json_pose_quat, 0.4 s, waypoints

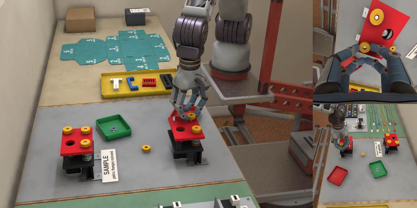R 593 447 920, -1 -1 -100, 93 37 -1, 20, tips 19 -18 147, 18 18 146, -18 6 142, -18 -6 143. Camera 839 1392 1502, -14 -86 -50, -99 16 0
{"arm": {"position": [0.593, 0.447, 0.920], "rotation": [0.001, -0.561, -0.828, 0.005], "gripper": 0.020, "thumb": [0.019, -0.018, 0.147], "index": [0.018, 0.018, 0.146], "middle": [-0.018, 0.006, 0.142], "ring": [-0.018, -0.006, 0.143]}}

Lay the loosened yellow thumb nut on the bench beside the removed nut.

{"arm": {"position": [0.603, 0.458, 0.921], "rotation": [0.003, -0.158, -0.987, 0.006], "gripper": 0.005, "thumb": [0.018, -0.003, 0.141], "index": [0.018, -0.004, 0.138], "middle": [-0.018, -0.004, 0.139], "ring": [-0.018, 0.004, 0.138]}}
